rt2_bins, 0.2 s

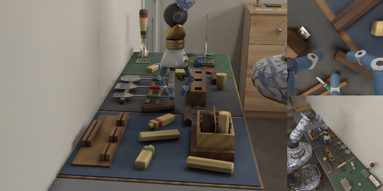R 479 73 58, -1 0 -100, 92 40 -1, 44, tips 0 -31 146, 26 15 146, -26 15 146. Base. Camera 411 1467 512, 11 -94 -32, -99 -12 0

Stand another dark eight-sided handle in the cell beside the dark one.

0 128 128 125 128 128 128 175 128 128 128 128 128 128 128 128 128 128 128 128
